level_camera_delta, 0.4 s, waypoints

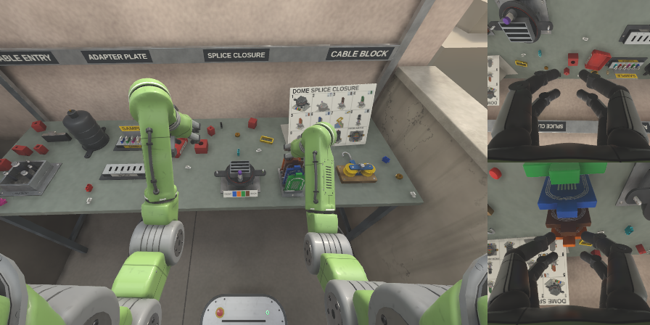R 214 638 540, -1 87 50, -100 0 -1, 38, tips 18 -27 147, 18 27 147, -18 27 147, -18 -27 147. L -189 472 474, 0 87 50, -100 0 0, 29, tips 18 23 147, 18 -22 146, -18 -22 146, -18 22 146. Base. Head 0 52. Camera 1604, 0 79 61, 100 0 0

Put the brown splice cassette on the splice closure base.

R500506499501499500499t500500500i500500500m500500500r500499500 L500499499t500500500i500499501m500500500r500500500 B500500500
